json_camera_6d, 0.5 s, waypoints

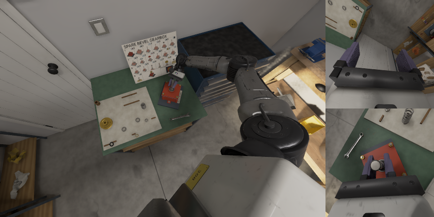R 66 -164 764, -37 84 39, -87 -47 18, 23. L -510 170 142, 0 37 93, -71 66 -26, 94. Base. Head -45 68. Camera 1628, 0 -37 -93
{"right": {"position": [0.066, -0.164, 0.764], "rotation": [-0.335, 0.267, -0.904, -0.865, -0.467, 0.183], "gripper": 0.023}, "left": {"position": [-0.510, 0.170, 0.142], "rotation": [0.707, 0.656, -0.264, -0.708, 0.655, -0.264], "gripper": 0.094}, "base": [0.000, 0.000, 0.000], "head": [-0.784, 1.187]}

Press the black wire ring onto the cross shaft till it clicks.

{"right": {"position": [0.066, -0.150, 0.797], "rotation": [-0.336, 0.268, -0.903, -0.865, -0.467, 0.184], "gripper": 0.013}, "left": {"position": [-0.510, 0.170, 0.142], "rotation": [0.707, 0.656, -0.264, -0.708, 0.655, -0.264], "gripper": 0.094}, "base": [0.000, 0.000, 0.000], "head": [-0.784, 1.187]}
